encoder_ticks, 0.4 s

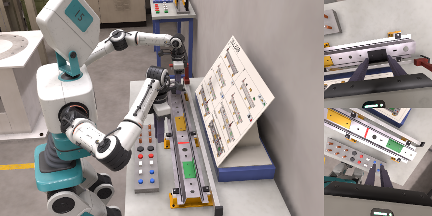R joints 132 72 -98 114 116 -114 46, 337 -349 213, 0 0 -100, 0 -100 0, 16. L joints 110 10 -109 50 -65 91 21, 593 111 127, 0 0 -100, 28 96 0, 69. Torso joints 296. Base. Camera 43 -1280 982, 26 79 -55, 94 -33 -3
3553,2871,929,3341,3365,753,2568,16,3299,2164,809,2619,1303,3086,2285,69,296,0,0,2048

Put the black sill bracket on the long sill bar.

3553,2871,929,3341,3365,753,2568,16,3279,2174,803,2646,1292,3057,2298,59,296,0,0,2048
